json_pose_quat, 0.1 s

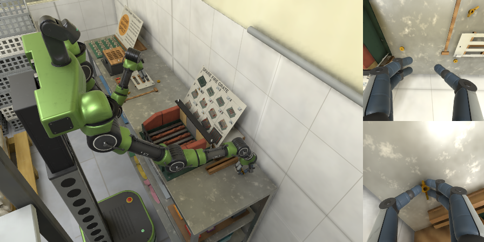R 732 -354 13, -4 3 -100, -92 38 5, 8, tips 0 -12 143, 12 12 145, -12 13 145. L 484 429 243, 29 -3 -96, 10 100 0, 43, tips 0 31 145, 12 -30 146, -12 -30 146. Base. Camera 24 -911 1247, 34 62 -71, 88 -48 1
{"right": {"position": [0.732, -0.354, 0.013], "rotation": [0.011, 0.555, -0.831, -0.023], "gripper": 0.008, "thumb": [0.000, -0.012, 0.143], "index": [0.012, 0.012, 0.145], "middle": [-0.012, 0.013, 0.145]}, "left": {"position": [0.484, 0.429, 0.243], "rotation": [0.145, 0.048, 0.988, -0.007], "gripper": 0.043, "thumb": [0.000, 0.031, 0.145], "index": [0.012, -0.030, 0.146], "middle": [-0.012, -0.030, 0.146]}, "base": [0.000, 0.000, 0.000]}

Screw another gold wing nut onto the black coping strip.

{"right": {"position": [0.726, -0.357, 0.062], "rotation": [0.009, 0.546, -0.837, -0.024], "gripper": 0.000, "thumb": [0.000, -0.008, 0.142], "index": [0.012, 0.010, 0.145], "middle": [-0.012, 0.008, 0.144]}, "left": {"gripper": 0.044}}
